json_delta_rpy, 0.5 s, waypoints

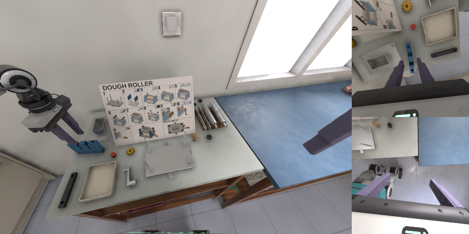R 272 -346 320, 0 0 -100, 0 -100 0, 128. L 429 411 125, 0 0 -100, -100 -7 0, 42. Base. Head 0 46. Camera 151 0 531, 70 0 -72, 0 -100 0

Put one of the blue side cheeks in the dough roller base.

{"right": {"position": {"x": 0.0, "y": 0.0, "z": -0.1}}, "left": {"position": {"x": -0.6, "y": -1.7, "z": -60.1}, "rotation": {"roll": -0.5, "pitch": 0.0, "yaw": 0.4}}, "base": {"forward": -0.2, "left": 0.0, "turn_left": 0.0}, "head": {"pan": -0.1, "tilt": 0.0}}
